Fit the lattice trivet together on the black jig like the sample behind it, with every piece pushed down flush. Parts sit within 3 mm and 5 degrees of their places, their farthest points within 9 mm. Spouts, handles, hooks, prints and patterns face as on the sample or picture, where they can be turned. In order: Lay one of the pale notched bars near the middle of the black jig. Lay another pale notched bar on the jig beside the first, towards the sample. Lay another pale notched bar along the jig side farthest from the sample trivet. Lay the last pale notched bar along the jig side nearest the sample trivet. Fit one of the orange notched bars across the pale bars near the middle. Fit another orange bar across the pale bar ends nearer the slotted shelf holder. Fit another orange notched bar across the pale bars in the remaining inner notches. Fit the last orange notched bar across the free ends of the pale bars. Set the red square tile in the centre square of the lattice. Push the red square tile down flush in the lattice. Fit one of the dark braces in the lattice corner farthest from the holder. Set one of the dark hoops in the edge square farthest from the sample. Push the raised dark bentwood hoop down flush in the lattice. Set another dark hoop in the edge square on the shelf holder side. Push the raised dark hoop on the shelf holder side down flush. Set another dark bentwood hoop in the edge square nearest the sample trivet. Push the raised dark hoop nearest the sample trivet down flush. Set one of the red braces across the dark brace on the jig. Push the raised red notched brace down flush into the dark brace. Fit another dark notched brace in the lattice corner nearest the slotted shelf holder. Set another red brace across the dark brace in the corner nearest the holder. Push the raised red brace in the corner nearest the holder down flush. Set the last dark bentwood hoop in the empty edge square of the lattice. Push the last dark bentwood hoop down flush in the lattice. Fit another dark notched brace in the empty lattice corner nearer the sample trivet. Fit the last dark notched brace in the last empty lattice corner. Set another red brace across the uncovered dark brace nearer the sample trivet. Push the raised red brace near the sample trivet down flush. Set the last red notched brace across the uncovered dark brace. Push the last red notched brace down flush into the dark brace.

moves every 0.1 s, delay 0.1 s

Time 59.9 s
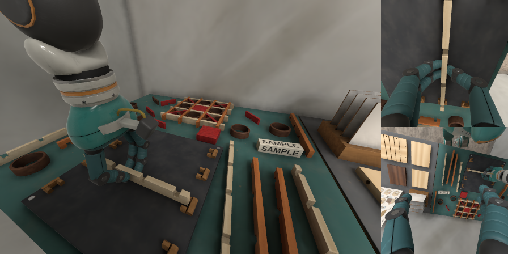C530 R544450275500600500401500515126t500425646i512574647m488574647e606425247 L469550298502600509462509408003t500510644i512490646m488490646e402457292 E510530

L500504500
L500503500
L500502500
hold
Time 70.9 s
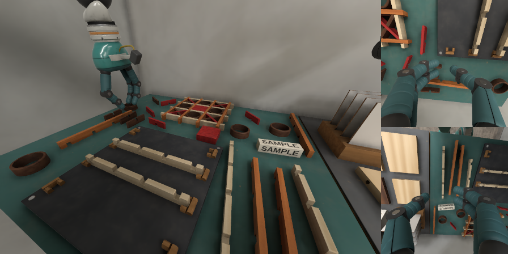C530 R544506275498600500403498526039t500465646i512522647m488522647e616448249 L448532350502600508461508408020t500519645i512482647m488482647e402452291 E510530

R501538500t500513500 L489506517
R501537500500502500500t500504499i500495499m500495499 L495505507
R500538500500502500500t500513495i500488496m500488496
R500538500500502501500t500504499i500498499m500498499
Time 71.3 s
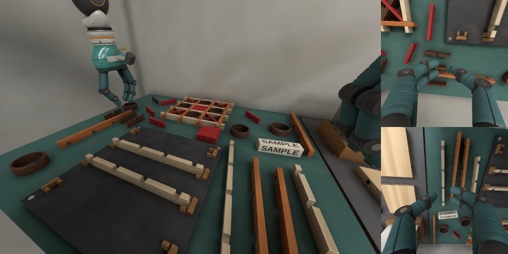C530 R544523275497600501404497529023t500477646i512517647m488517647e617457251 L443534356502600508461508408020t500519645i512482647m488482647e403454292 E510530

R501538500500502501500t500511497i500495498m500495498
R501534500501502500500t500498502i500506502m500506502
R500529500501502500500 L500500500500499500500
R500522500
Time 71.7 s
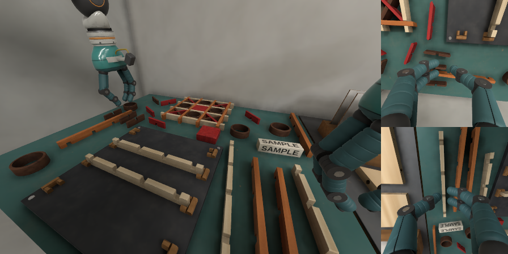C530 R544539275496600501405496532013t500484644i512514645m488514645e617467252 L443534356502600508461509408020t500519645i512482647m488482647e403454292 E510530

R500515500e499506501
R500507500
hold
hold
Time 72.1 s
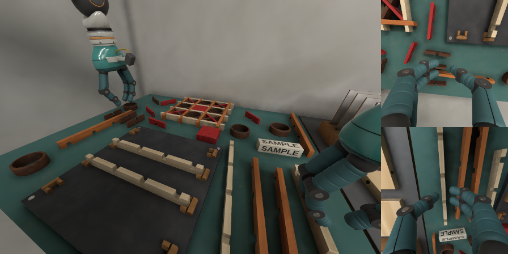C530 R544545276496600502406496533019t500481645i512518647m488518647e616468253 L443534356502600508462509408020t500519645i512482647m488482647e403454292 E510530

hold
hold
R501505500
R501511500500501501500
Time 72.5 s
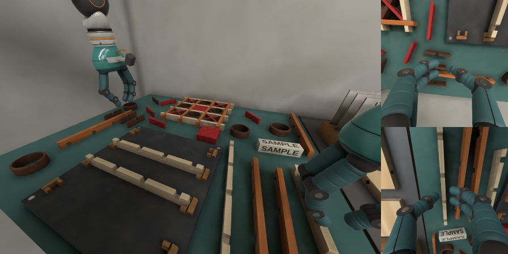C530 R544545276496600502406496533019t500481645i512518647m488518647e616469253 L443534356502600508462509408020t500519645i512482647m488482647e403454292 E510530

R501516500
R501518500
R500516500
R500512500
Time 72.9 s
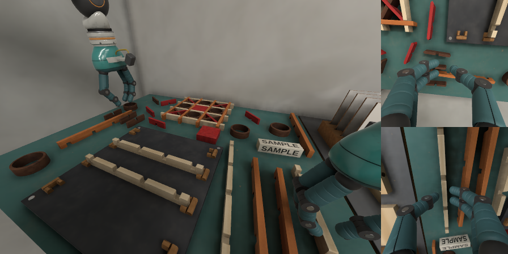C530 R545552276495600501406495534019t500481645i512518647m488518647e616473252 L443534356502600508462509408020t500519645i512482647m488482647e403454292 E510530

R500507500
hold
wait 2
Rt500504500i500495500m500495500
hold
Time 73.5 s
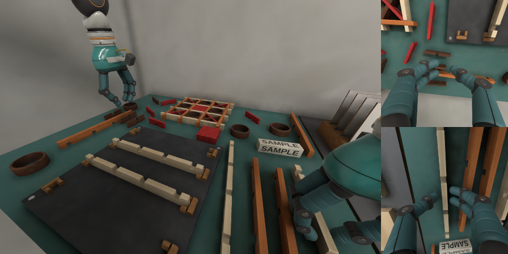C530 R545554276495600502406495534018t500482645i512517647m488517647e616475252 L443534356502600508462509408020t500519645i512482647m488482647e403454292 E510530

Rt500504500i500495500m500495500
Rt500504500i500495500m500495500
Rt500504500i500495500m500495500
Rt500504500i500495500m500495500
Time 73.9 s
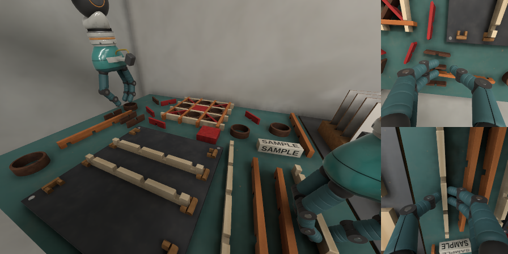C530 R545554276495600502406495534008t500486645i512511647m488512647e616475252 L443534356502600508462509408020t500519645i512482647m488482647e403454292 E510530

Rt500501500i500499500m500499500
Rt500512494i500490495m500490495
Rt500524486i500481490m500481490
Rt500532480i500475486m500474486
Rm500476487
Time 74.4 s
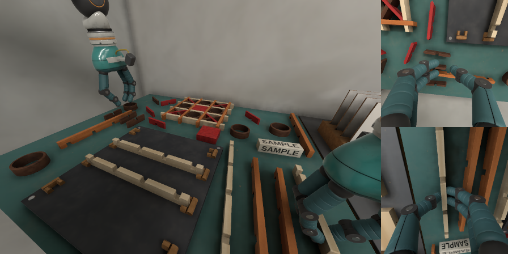C530 R545554276495600502406495534004t500488644i512509646m488509646e616475252 L443534356502600508462508408020t500519645i512482647m488482647e403454292 E510530

Ri500475486m500475486
hold
hold
R500489500
R497478500500499500500
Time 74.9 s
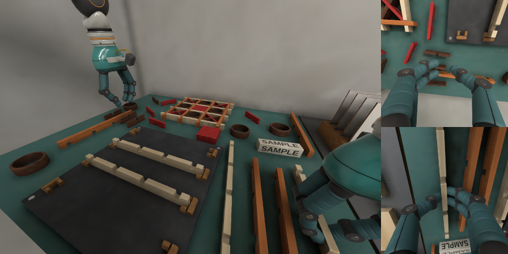C530 R545552276495600502406495534003t500489644i512509646m488509646e616473252 L443534356502600508462508408020t500519645i512482647m488482647e403454292 E510530

R483474501499490500500
R467476502499481500500 L500500500
R454484504500476501500
R448493504500473501500e457500537
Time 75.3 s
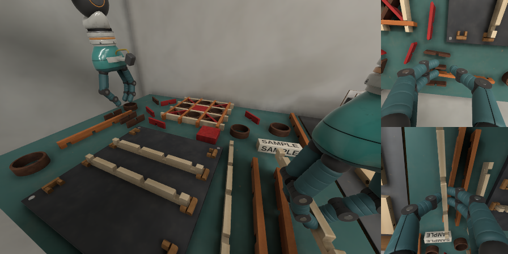C530 R532543276494600500401494510003t500489644i512509646m488509646e608470262 L443534356502600508462508408020t500519645i512482647m488482647e403454292 E510530

R445498504499472501500
R445499504499473501500
R445500504500473501500
R445500504500472501500
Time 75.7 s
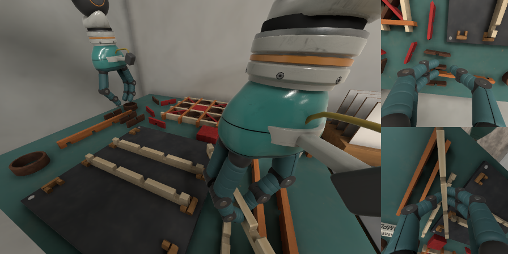C530 R508542277495600497405494468003t500489644i512509646m488509646e585472275 L443534356502600508462509408020t500519645i512482647m488482647e403453292 E510530

R445500504500472501500
R446500504500473502500
R445500504500472502500
R446500504500472501500
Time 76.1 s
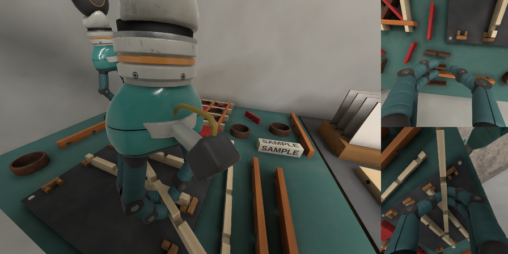C530 R484542279495600493427492432003t500489644i512509646m488509646e561474281 L443534356502600508462508408020t500519645i512482647m488482647e403454292 E510530

R447502504500473501500
R451505504500475501500e449502496
R466510503500481501500e464504495
R483513501500488501500e481507496
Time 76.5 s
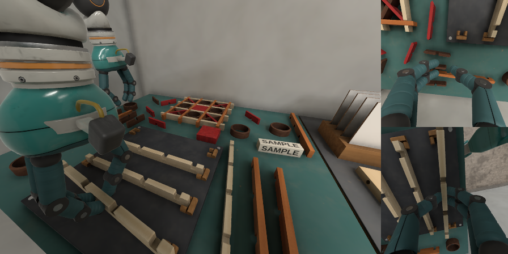C530 R463545280498600491456491411003t500489644i512509646m488509646e539475280 L443534356502600508462509408020t500519645i512482647m488482647e403454292 E510530

R495510500500494501500
R499503501
hold
R500500500 L500500500
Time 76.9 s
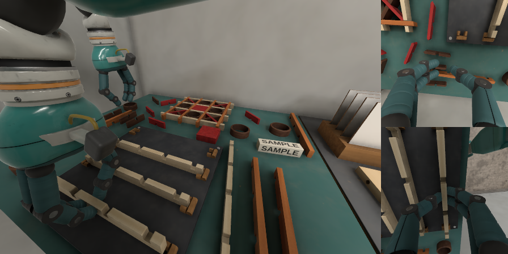C530 R462547280497600491461491408003t500489644i512509646m488509646e537477279 L443534356502600508462509408020t500519645i512482647m488482647e403454292 E510530

hold
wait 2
R500501500501500500500
R500502500502500501500
R500503500
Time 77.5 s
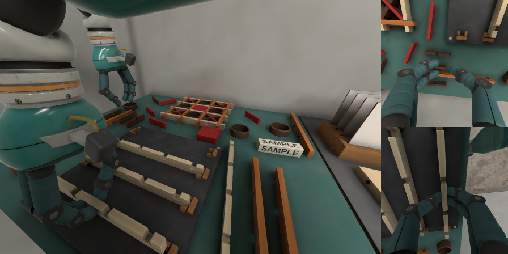C530 R462548280497600493461492408003t500489644i512509646m488509646e538477279 L443534356502600508462509408020t500519645i512482647m488482647e403454292 E510530

R500504500
R500505500
R500505500
R500504500
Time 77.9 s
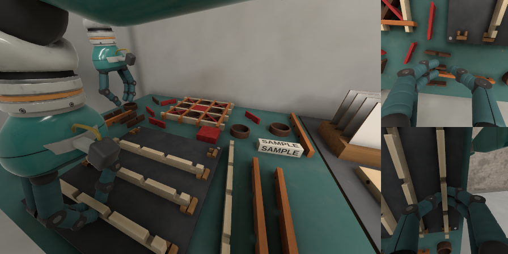C530 R462550280496600493461492408003t500489644i512509646m488509646e538478279 L443534356502600508462509408020t500519645i512482647m488482647e403454292 E510530

R500504500
R500505500
R500505500
hold
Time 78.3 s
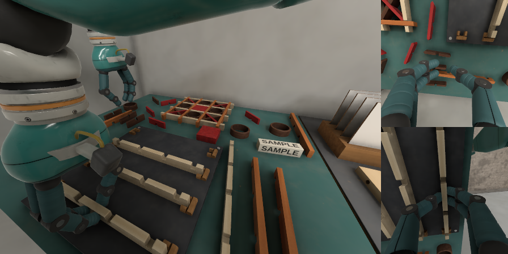C530 R462551280496600493461492408003t500489644i512509646m488509646e538479279 L443534356502600508462509408020t500519645i512482647m488482647e403454292 E510530

Rt500529482
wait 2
Rt500523487i500481490m500480490
Rt500508496i500493497m500493497
Rt500499500i500501500m500501500
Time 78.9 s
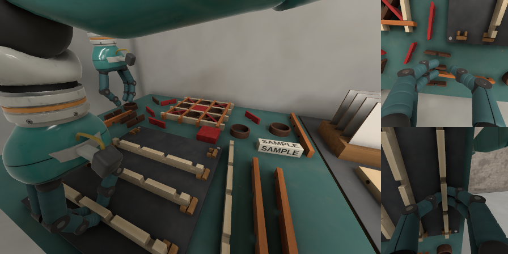C530 R462551280496600493461492408005t500488644i512510646m488510646e538479279 L443534356502600508462509408020t500519645i512482647m488482647e403454292 E510530

R500499500t500498500i500502500m500502500
R500490500t500497500i500503500m500503500
R503480502500503500500t500496500i500504500m500504500
R518477506500514499500t500494500i500506500m500506500
R535482509500527499500t500496501
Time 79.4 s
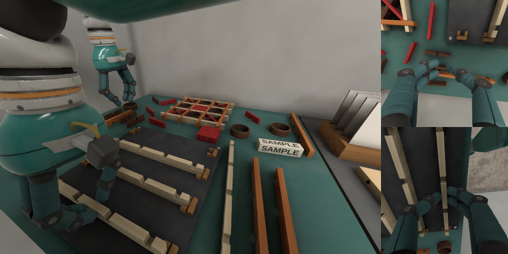C530 R463546281496600493457492410012t500484644i512514646m488514646e542476280 L443534356502600508462509408020t500519645i512482647m488482647e403454292 E510530

R545489513500534499500e546490504
R549496514500535499500e548492501
R549499514500536499500
R549501514500537499500
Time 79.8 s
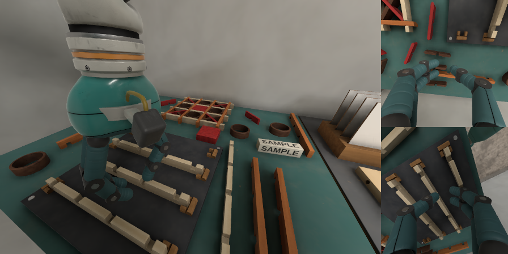C530 R483542286495600496419493442020t500481645i512518646m488518647e563473281 L443534356502600508462509408020t500519645i512482647m488482647e403454292 E510530

R549501515500536499500
R549501514499536499500
R547502514499535499500
R543503513500532498500e533496488
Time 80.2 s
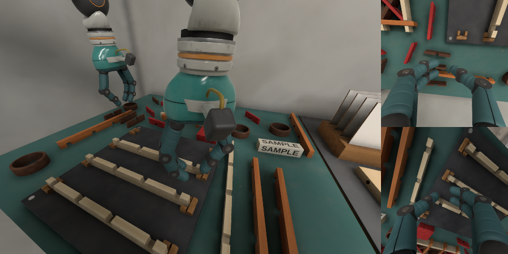C530 R504542293494600499400494494020t500481645i512518646m488518647e582472276 L443534356502600508462509408020t500519645i512482647m488482647e403454292 E510530

R532507510500525498500e522498491
R519509506500517499500
R508507503500509500500
hold
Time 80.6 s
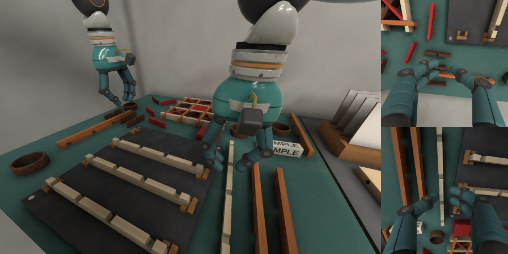C530 R516545297495600501404495527020t500481645i512518646m488518647e590473273 L443534356502600508462509408020t500519645i512482647m488482647e403454292 E510530

hold
hold
hold
R500504500500499499500
R501510499
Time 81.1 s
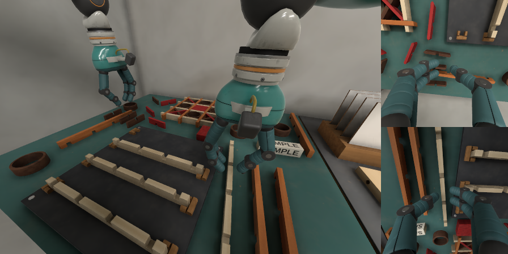C530 R516546297496600501404496527020t500481645i512518646m488518647e589473274 L443534356502600508462509408020t500519645i512482647m488482647e403454292 E510530

R501515499501499500500
R501517500
R500515499
R500511500
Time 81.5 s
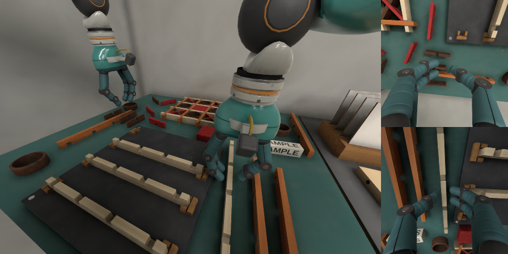C530 R517552297496600501404495526020t500481645i512518646m488518647e589477273 L443534356502600508462508408020t500519645i512482647m488482647e403454292 E510530

R500506500
hold
hold
Rt500504500i500496500m500496500
Rt500505500i500495500m500495500
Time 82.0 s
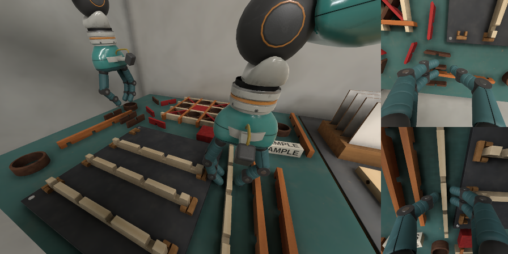C530 R517554297496600502404495527019t500482645i512518646m488518647e589478273 L443534356502600508462509408020t500519645i512482647m488482647e403454292 E510530

hold
Rt500505500i500495500m500495500
Rt500505500i500495500m500495500
Rt500505500i500495500m500495500
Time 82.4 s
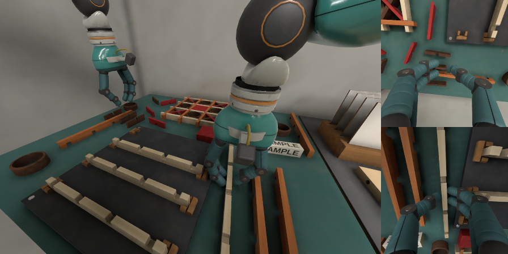C530 R517554297496600502404495527008t500487646i512512647m488512647e589478273 L443534356502600508462509408020t500519645i512482647m488482647e403454292 E510530

Rt500501500i500499500m500499500
Rt500513494i500491496m500490496
Rt500525485i500481490m500481490
Rt500532479i500474486m500474486
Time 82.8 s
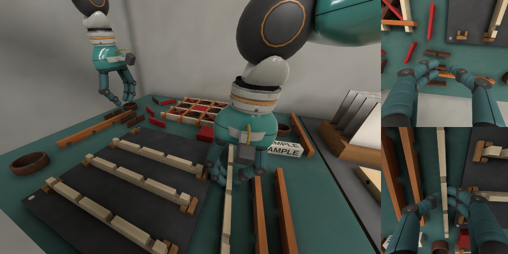C530 R517554297496600502404495527004t500489645i512511646m488511647e589478273 L443534356502600508462508408020t500519645i512482647m488482647e403454292 E510530

hold
hold
R500490500m500474486
R499480501500499500500
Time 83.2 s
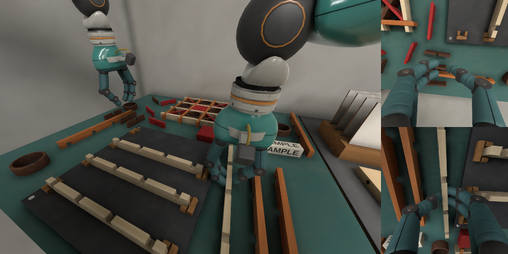C530 R517552297495600501404495527003t500490644i512510646m488510646e589477273 L443534356502600508462508408020t500519645i512482647m488482647e403454292 E510530

R494476506500491500500
R488478511499482500500
R482485516499477500500
R478491520500474501500
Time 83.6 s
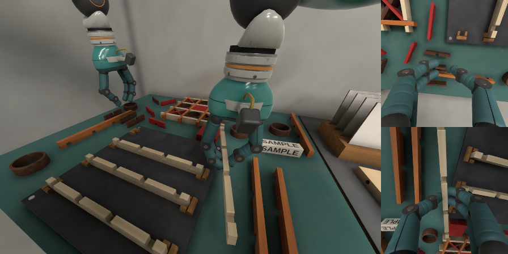C530 R512544301495600500400495504003t500490644i512510646m488510646e584472276 L443534356502600508462509408020t500519645i512482647m488482647e403454292 E510530

R477496522500473501500
R477497522500474501500
R476498522499474501500e469499508
R477499522500473501500e467500507
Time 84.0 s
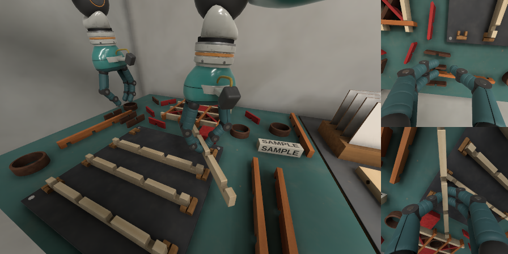C530 R501542311495600497407494465003t500490644i512510646m488510646e571473280 L443534356502600508462509408020t500519645i512482647m488482647e403454292 E510530

R477500522500473501500e466502506
R476501522500473501500
R476502522500473501500
R476501523500473501500
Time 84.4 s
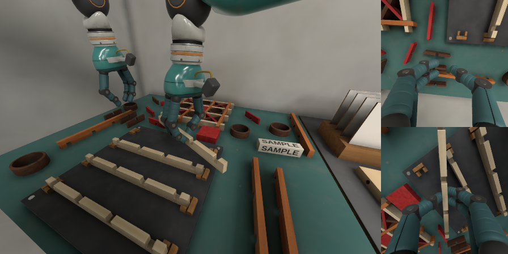C530 R491542320495600494429492430003t500490644i512510646m488510646e555474281 L443534356502600508462508408020t500519645i512482647m488482647e403454292 E510530

R477503522500474501500
R480506520500476501500
R488510513501482501500
R495512505501488500500
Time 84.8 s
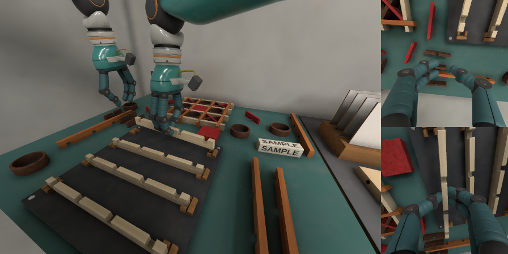C530 R482545328496600491457491410003t500490644i512510646m488510646e536477279 L443534356502600508462509408020t500519645i512482647m488482647e403454292 E510530

R500508502501494500500
hold
hold
hold
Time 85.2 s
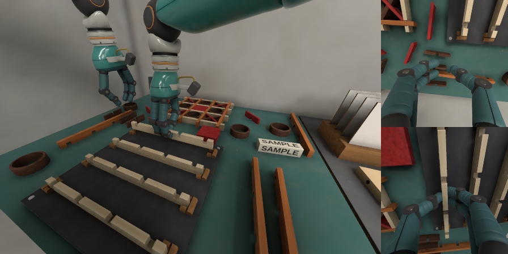C530 R482547328497600492461491408003t500490644i512510646m488510646e535478279 L443534356502600508462509408020t500519645i512482647m488482647e403454292 E510530

R500501500
R500502500
R500503500
R500503500
R500504499t500529482i500474486
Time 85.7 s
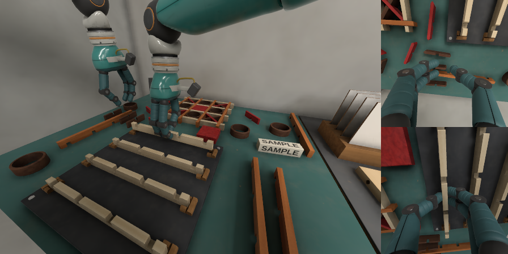C530 R482548328497600492461491408003t500490644i512510646m488510646e534479278 L443534356502600508462509408020t500519645i512482647m488482647e403454292 E510530

R500505499
R500505500
R500504500
R500504500
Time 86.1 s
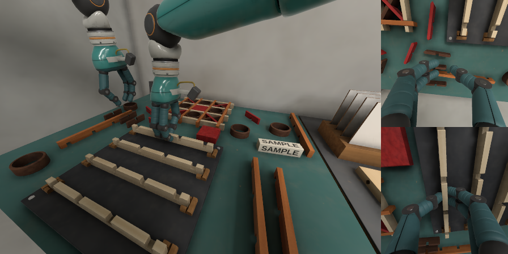C530 R482550328497600492461491408003t500490644i512510646m488510646e534480278 L443534356502600508462509408020t500519645i512482647m488482647e403454292 E510530

R500504500
R500503500
hold
R500501500
